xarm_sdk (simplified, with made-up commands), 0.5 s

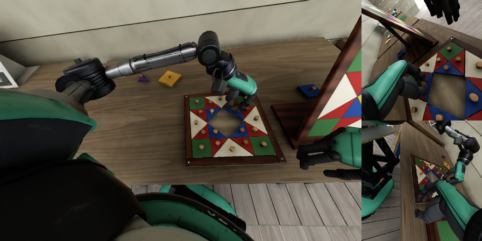R 335 -176 86, 0 0 -100, 4 100 0, 28, tips 15 25 124, 24 68 125, 6 68 125, -10 40 66, -21 39 60. L 456 28 53, -2 -4 -100, -41 91 -2, 4, tips 15 -35 124, 24 -54 126, 6 -54 125, -10 -42 58, -21 -41 53. Base. Head 30 48. Camera 158 39 400, 41 33 -85, 48 -87 -11
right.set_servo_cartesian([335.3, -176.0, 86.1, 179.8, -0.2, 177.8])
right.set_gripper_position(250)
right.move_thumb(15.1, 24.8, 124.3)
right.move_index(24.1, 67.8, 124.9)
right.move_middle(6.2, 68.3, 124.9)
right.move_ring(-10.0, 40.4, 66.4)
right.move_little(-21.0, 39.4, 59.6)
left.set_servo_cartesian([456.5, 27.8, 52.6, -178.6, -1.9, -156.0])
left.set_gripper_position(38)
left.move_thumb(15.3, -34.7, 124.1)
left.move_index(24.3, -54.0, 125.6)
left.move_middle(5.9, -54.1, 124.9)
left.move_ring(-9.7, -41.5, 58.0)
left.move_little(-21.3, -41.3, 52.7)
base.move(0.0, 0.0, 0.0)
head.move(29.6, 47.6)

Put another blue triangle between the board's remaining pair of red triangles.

right.move_thumb(14.8, 24.9, 124.3)
right.move_middle(6.2, 69.1, 124.9)
right.move_ring(-10.1, 40.4, 65.9)
right.move_little(-21.6, 39.1, 59.0)
left.set_servo_cartesian([461.6, 26.4, 40.5, -178.6, -1.9, -156.0])
left.set_gripper_position(0)
left.move_thumb(16.2, -42.8, 122.1)
left.move_index(22.9, -49.0, 123.8)
left.move_middle(5.5, -51.4, 123.1)
left.move_ring(-9.8, -41.7, 57.8)
left.move_little(-20.7, -41.0, 53.0)
